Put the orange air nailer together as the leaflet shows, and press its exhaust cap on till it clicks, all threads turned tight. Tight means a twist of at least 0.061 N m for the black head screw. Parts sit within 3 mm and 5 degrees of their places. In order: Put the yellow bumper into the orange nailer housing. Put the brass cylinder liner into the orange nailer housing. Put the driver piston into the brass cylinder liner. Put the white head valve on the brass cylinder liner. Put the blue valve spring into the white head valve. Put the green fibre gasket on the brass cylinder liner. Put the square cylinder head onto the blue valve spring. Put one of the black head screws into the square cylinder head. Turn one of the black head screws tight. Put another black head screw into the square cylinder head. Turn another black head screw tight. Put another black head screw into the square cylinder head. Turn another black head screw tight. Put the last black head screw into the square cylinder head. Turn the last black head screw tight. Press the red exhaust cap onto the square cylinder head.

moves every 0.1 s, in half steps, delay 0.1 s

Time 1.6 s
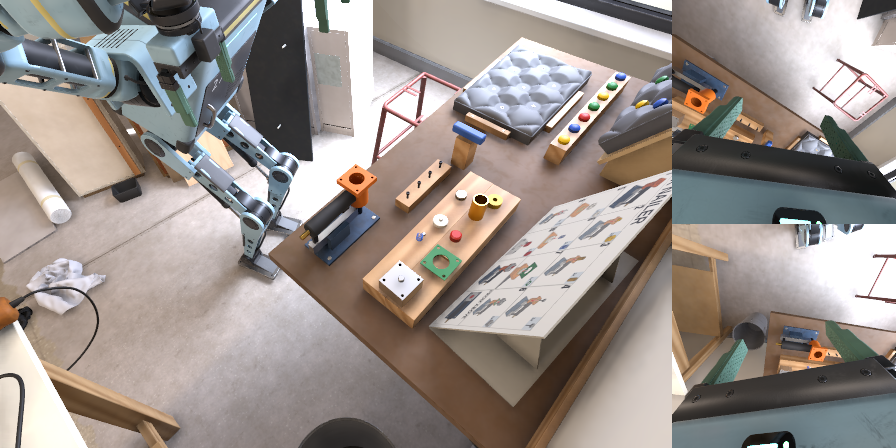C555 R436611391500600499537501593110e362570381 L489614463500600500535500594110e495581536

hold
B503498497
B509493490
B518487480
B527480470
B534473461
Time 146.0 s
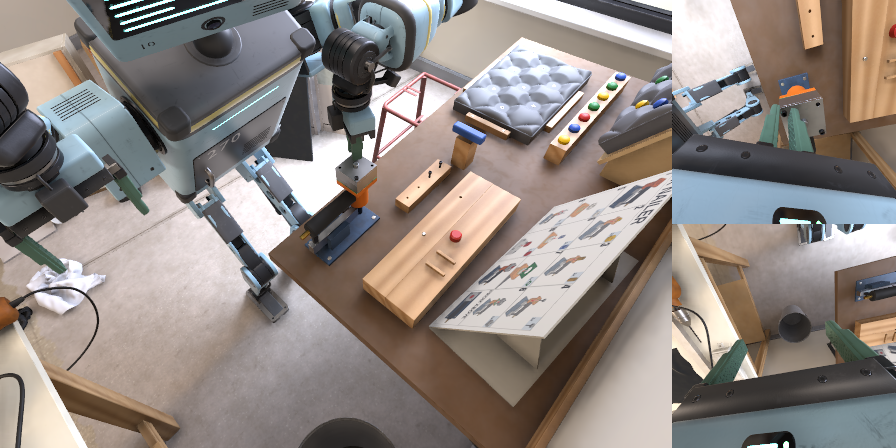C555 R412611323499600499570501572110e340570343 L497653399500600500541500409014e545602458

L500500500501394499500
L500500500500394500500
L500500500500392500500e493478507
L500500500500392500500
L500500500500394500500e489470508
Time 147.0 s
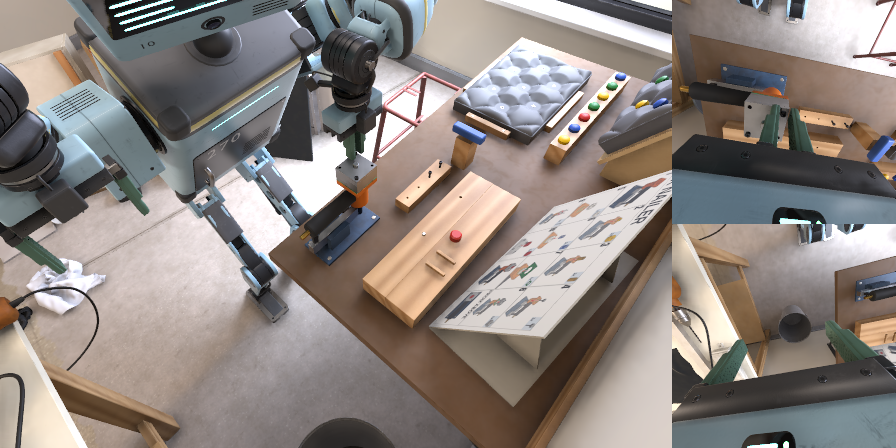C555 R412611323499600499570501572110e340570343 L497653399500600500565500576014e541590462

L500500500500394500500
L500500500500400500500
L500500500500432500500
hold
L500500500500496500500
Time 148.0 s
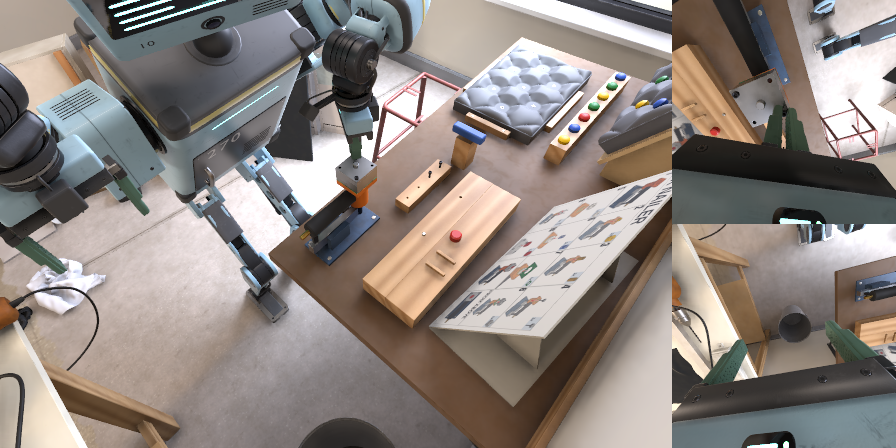C555 R412611323499600499570501572110e340570343 L497653399500600500480500598007e538584463

L499500501500538500500e520538492
L499498501500578500500e536568488
L499498501501600501500
L499498501501608501500
L499498501500608500500
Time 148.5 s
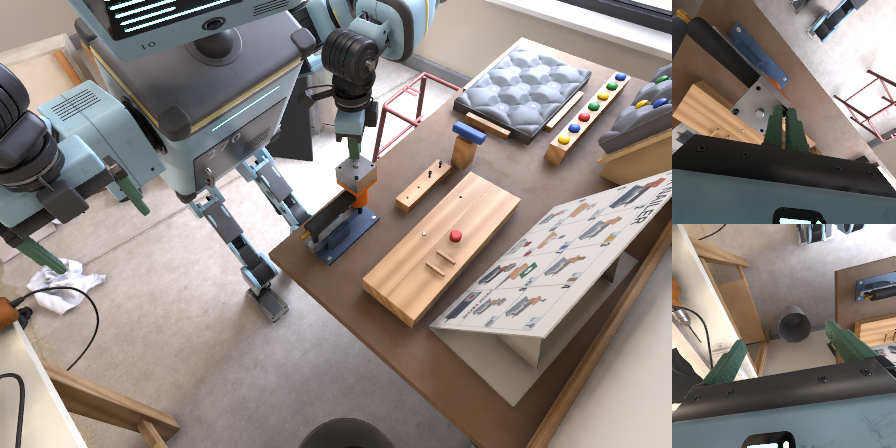C555 R413611323499600499570501572110e340570343 L497653399500600500528500596007e542594460

L500498503499606501500e510524499
L500498503500606503500
L500498503500608500500
L500498503500608500500e506520494
L500498503500608500500e503510497
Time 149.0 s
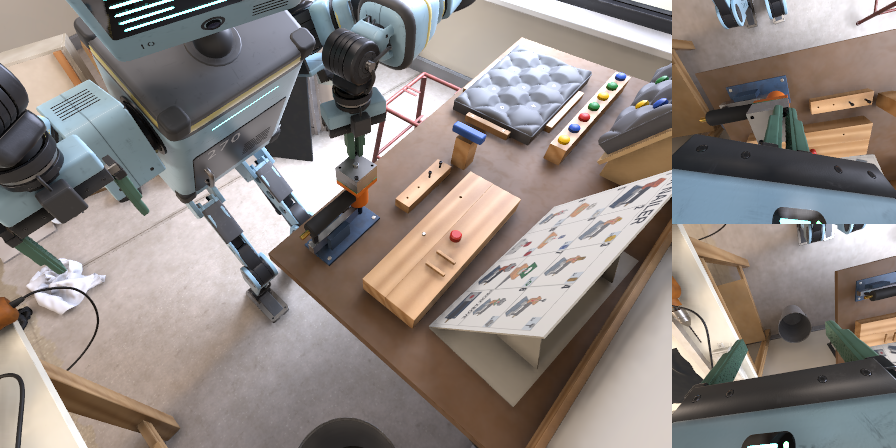C555 R412611323499600499570501572110e340570343 L497653399500600500596500528007e545602459

L500498503500606500500e501510496
L500498503500606500500
L500498503500608500500e504520493
L500498503500608500500
L500498503500606500500
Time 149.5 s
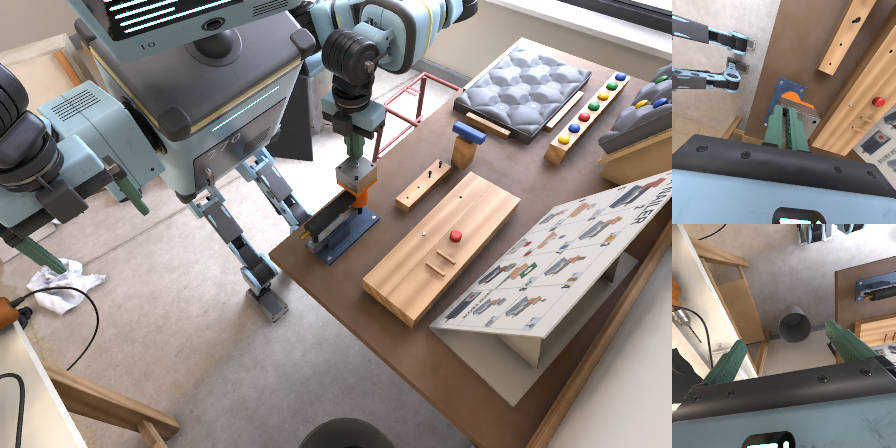C555 R412611323499600499570501572110e340570343 L497653399500600500575500434007e546606457

L500498503500606500500e504518496
L500498503499608501500
L500498503499608501500
L500498503500606500500e502518493
L499498501500608500500
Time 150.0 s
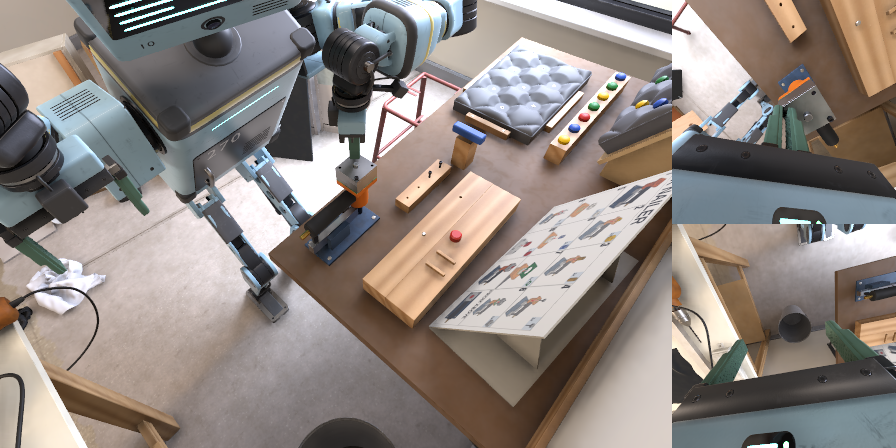C555 R412611323499600499570501572110e340570343 L497653399500600500485500401007e547613455

L499498501500608500500
L499498501499606501500e502518493
L499498501499606501500e501498504
L499498501499608501500e499494501
L499498501499608501500
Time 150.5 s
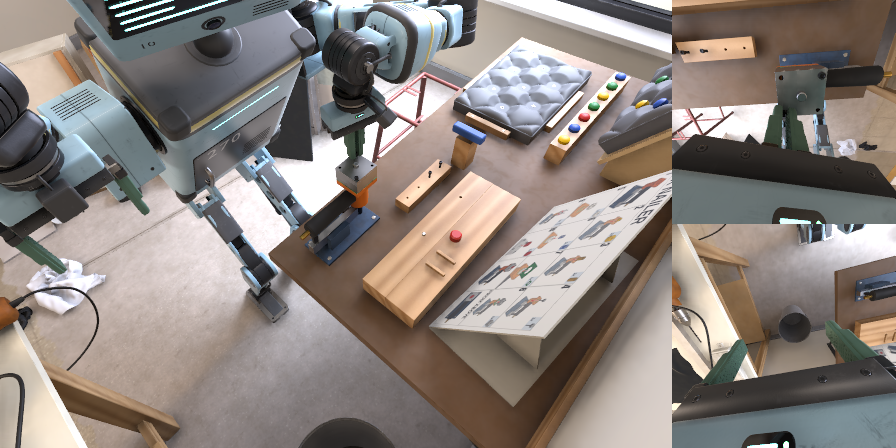C555 R412611323499600499570501572110e340570343 L497653399500600500405500469007e548616454

L499498501499604501500e500516494
L499498501500570500500
L499498501500528500500
hold
hold
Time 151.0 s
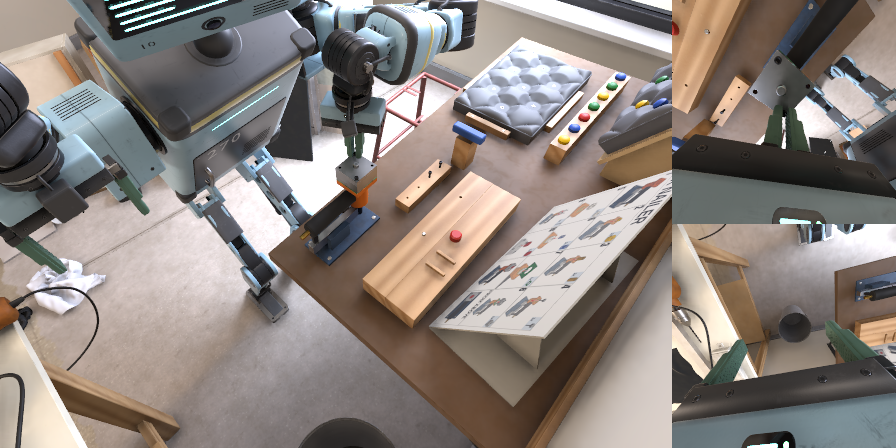C555 R412611323499600499570501572110e340570343 L497653399500600500405500530007e548618453

L499498501500500500510
L499498501500500500507
L499498501500496500500
Re501500499 L500500500500462500500e500480508
L501500499500422500500e497454517
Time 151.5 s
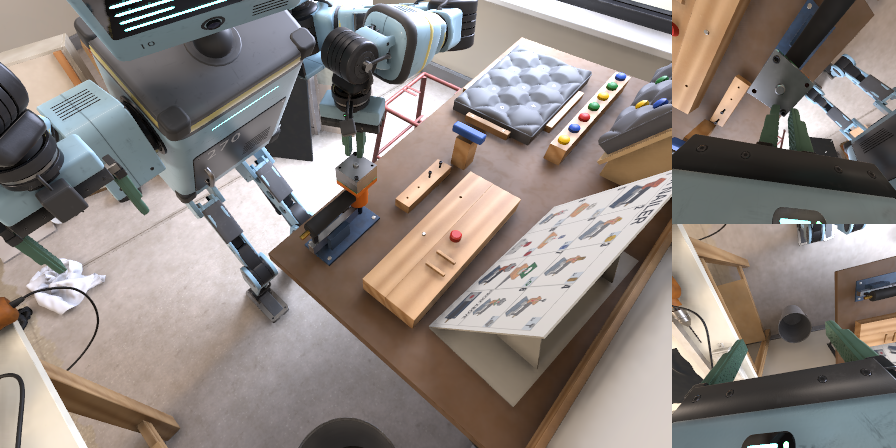C555 R412611323499600499570501572110e340570343 L497653400500600500405500530014e548618453

L500500500500398500500
L500498500500392500500e496470510
L500500500501392501500
L500500500501394501500
L500500500501394499500e496474507
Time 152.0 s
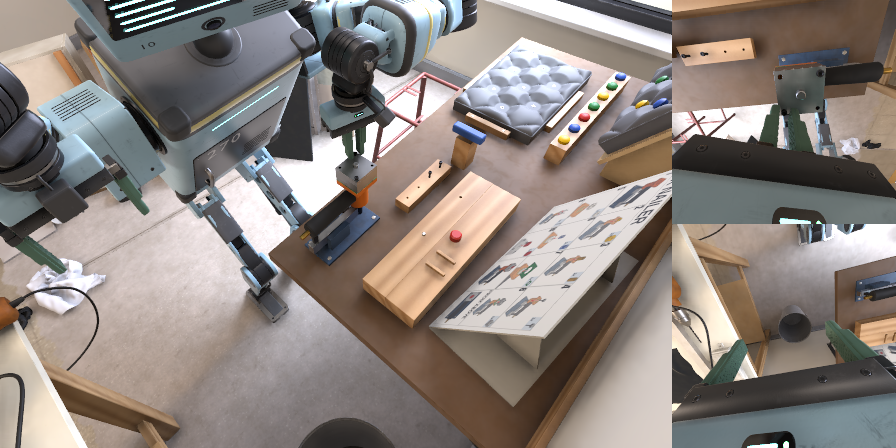C555 R412611323499600499570501572110e340570343 L497653399500600500417500445014e547609456

L500500500501392499500
L500500500501392499500
L500500500500394500500e494476508
L500500500500394500500
L500500500500392500500
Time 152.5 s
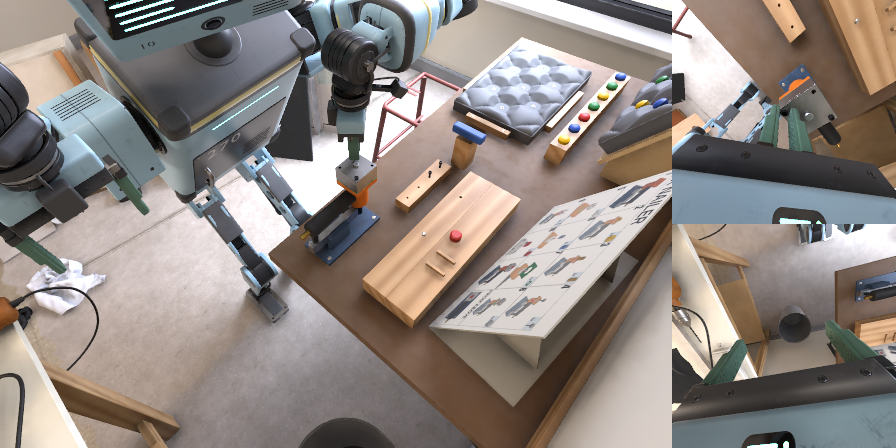C555 R412611323499600499570501572110e340570343 L497653399500600500501500400014e546603458

L500500500501392499500
L500500500503392500500
L500500500500394500500
L500500500500394500500
L501498501500394500500e491472511
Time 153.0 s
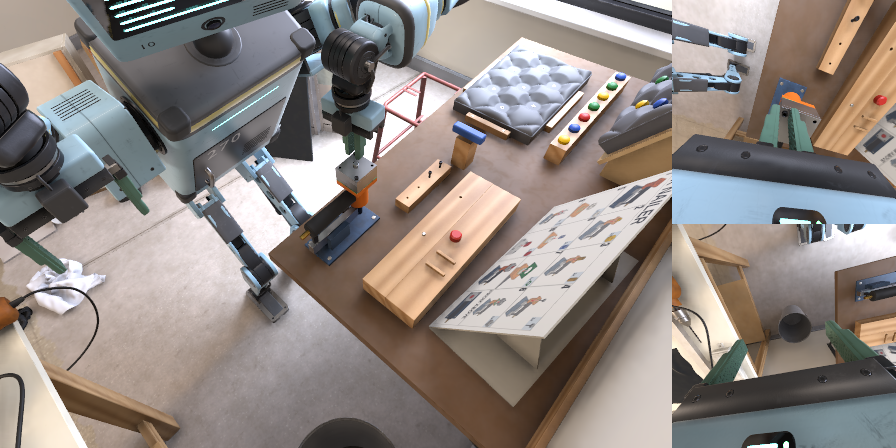C555 R412611323499600499570501572110e340570343 L497653399500600500585500448014e544598459

L500500500500392500500
L500500500501392499500
L500500500503394500500e487472504
L501498499500392500500
L501500499500392500500e486470508
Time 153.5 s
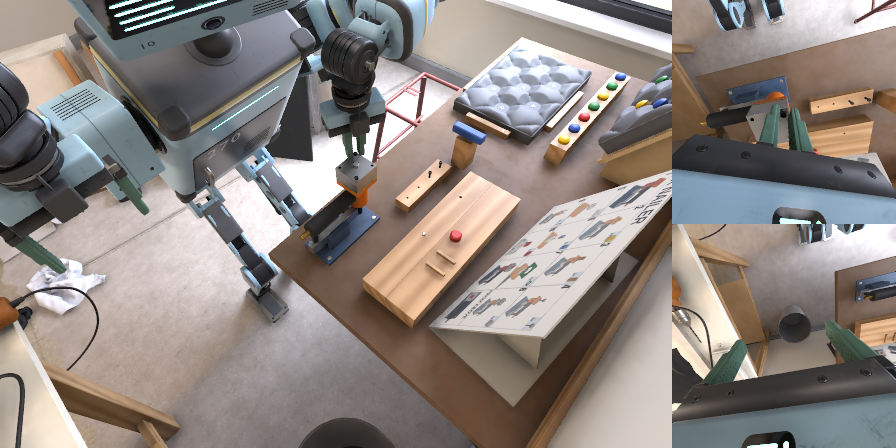C555 R412611323499600499570501572110e340570343 L497653400500600501590500544014e541591461

L500500500500394500500
L500500500500398500500
L500500500500398500500e493488504
L500500500501398499500e501502499
L500500500501424499500
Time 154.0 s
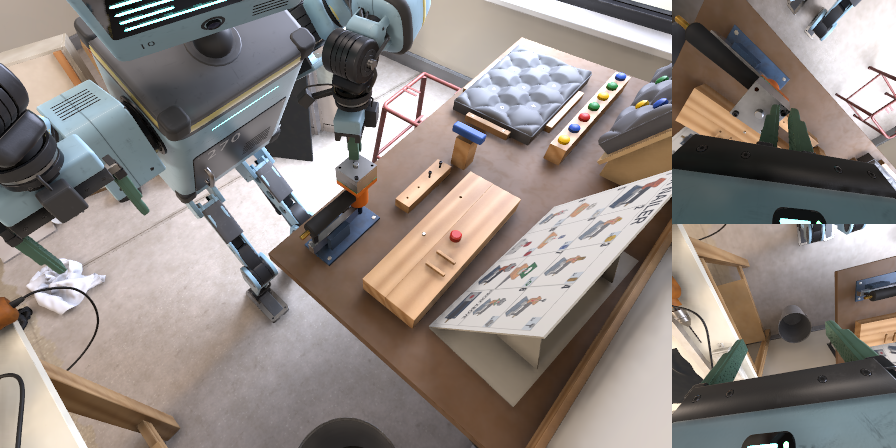C555 R412611323499600499570501572110e340570343 L497653399500600500513500599014e538585463

L500500500500466500500
hold
L500500500500500500486
L500500500
hold
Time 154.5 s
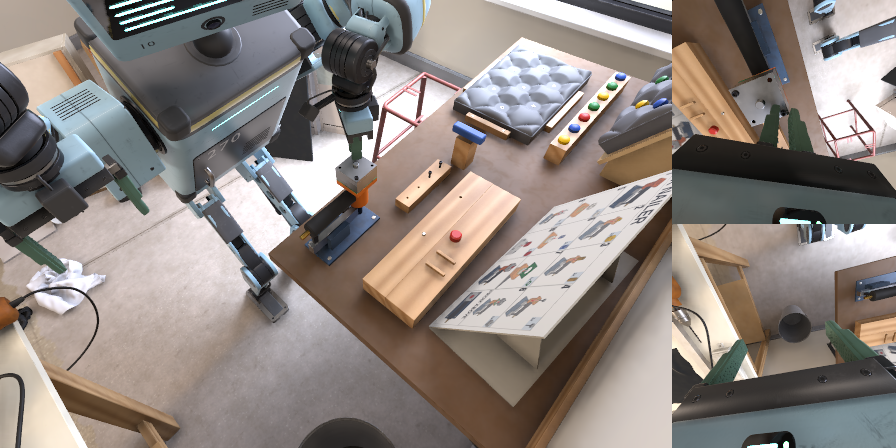C555 R412611323499600499570501572110e340570343 L497653399500600500478500598013e538585462

hold
hold
L499500501500530500500e519534493
L499500501499572501500e534570486
L499500501500598503500
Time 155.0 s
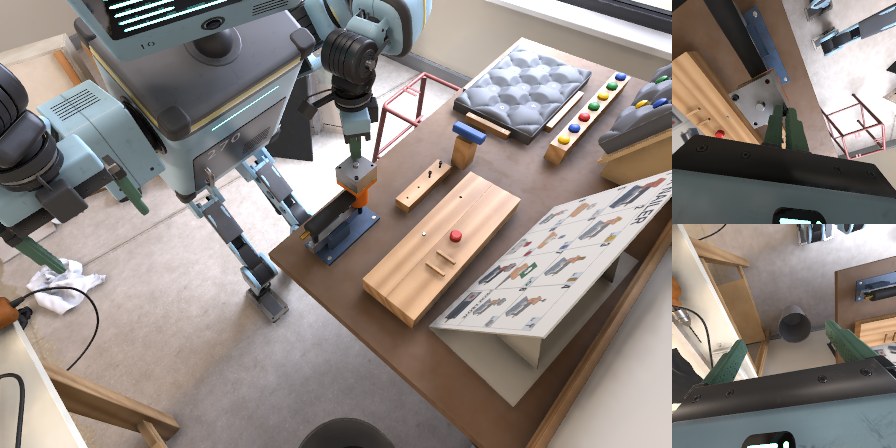C555 R412611323499600499570501572110e340570343 L497653399501600500494500600007e540588462

L499500501500608503500
L499500501500608500500
L499500501500608500500e510524496
L499500501499608501500
L500500503499608501500
